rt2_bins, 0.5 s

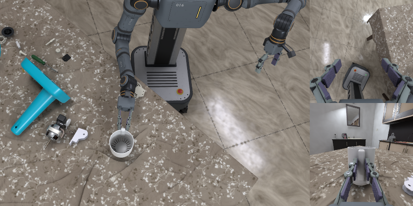R 630 -304 117, 99 -14 3, -14 -99 0, 19. L 422 336 276, 39 -3 -92, 48 -85 23, 106. Camera 1162 -366 1549, -41 13 -90, 7 99 11

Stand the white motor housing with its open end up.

0 124 128 128 128 129 129 158 128 128 128 128 128 128 0
